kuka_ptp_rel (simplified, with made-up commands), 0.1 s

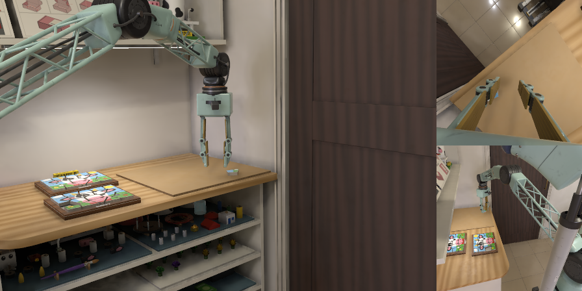R joints -19 61 51 0 69 -23, 1008 347 76, -2 0 -100, -68 74 1, 57. Torso joints 7. Base. Camera 8 -885 425, 62 76 -18, 77 -64 -3

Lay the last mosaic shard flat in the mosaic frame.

PTP_REL {A1 0.21, A2 2.36, A3 -5.24, A4 -0.17, A5 2.90, A6 0.23}
GRIP(58.8)
